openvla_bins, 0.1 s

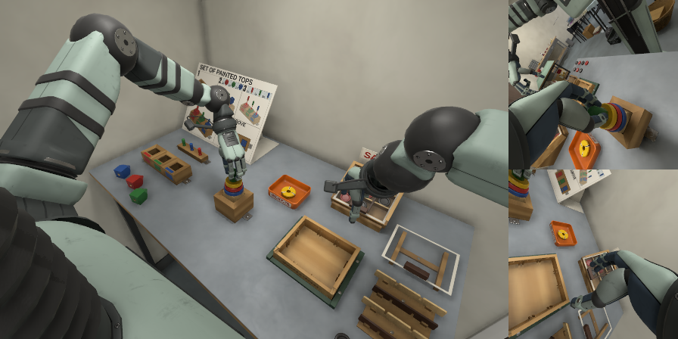R 201 71 511, 0 78 63, 17 -62 77, 64, tips 13 1 105, 20 77 105, 5 77 105, -8 34 55. L -65 11 674, 0 78 62, -46 -55 70, 17, tips 16 -25 103, 18 -51 105, 3 -58 105, -11 -51 102. Base. Camera 577, 0 -77 -63

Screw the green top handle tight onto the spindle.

128 128 128 128 128 128 203 128 128 128 128 128 128 128 128 128 128 128 128 128 123 124 128 128 128 89 127 132 128 127 121 128 128 125 127 128 124 128 128 128 128
